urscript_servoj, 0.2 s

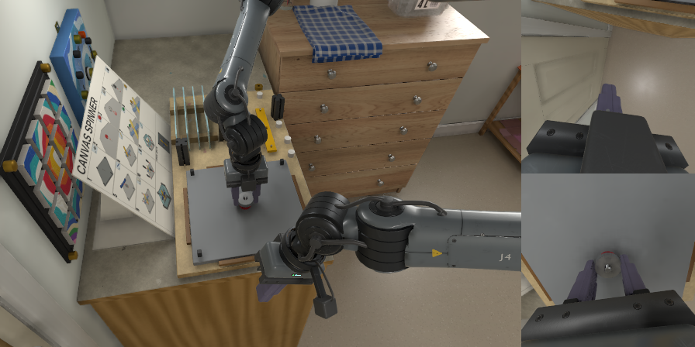R joints 26 17 -80 76 -52 -52 35, 276 -39 863, 0 0 -100, -100 1 0, 39. L joints -31 32 -19 115 -4 -57 -50, 291 250 965, 37 0 -93, -93 0 -37, 0. Torso joints 786. Base. Camera 373 506 1572, -16 -65 -74, -98 19 4
servoj([0.4619, 0.2915, -1.3999, 1.3243, -0.9004, -0.9072, 0.6023]) # right
rq_move(149) # right
servoj([-0.5357, 0.5535, -0.3321, 2.0146, -0.0756, -0.9872, -0.8736]) # left
rq_move(255) # left
set_torso([0.786])
set_base([0.000, 0.000, 0.0000])

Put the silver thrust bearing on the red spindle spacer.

servoj([0.4621, 0.2866, -1.4095, 1.3063, -0.8785, -0.8974, 0.5863]) # right
rq_move(176) # right
